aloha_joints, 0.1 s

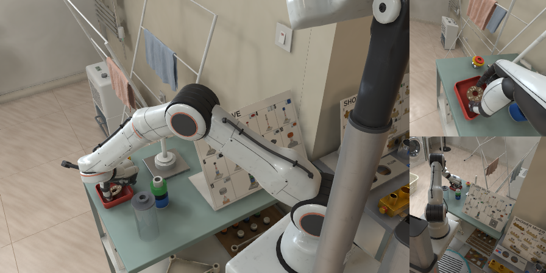R joints -28 52 83 -70 57 115, 733 201 28, 16 7 -99, 49 -87 2, 29, tips 21 32 177, 21 102 178, 9 64 90, -14 60 80, -31 59 73. Torso joints 587. Base. Camera -233 575 1035, 60 -50 -62, -65 -76 -3
[-0.484, 0.906, 1.456, -1.215, 0.991, 2.013, 0.21, 0.021, 0.032, 0.177, 0.021, 0.102, 0.178, 0.009, 0.064, 0.090, -0.014, 0.060, 0.080, -0.031, 0.059, 0.073, 0.587, 0.000, 0.000, 0.000]

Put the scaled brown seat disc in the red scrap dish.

[-0.484, 0.906, 1.455, -1.215, 0.991, 2.012, 0.17, 0.021, 0.034, 0.176, 0.021, 0.100, 0.178, 0.009, 0.064, 0.090, -0.014, 0.060, 0.079, -0.031, 0.060, 0.073, 0.587, 0.000, 0.000, 0.000]
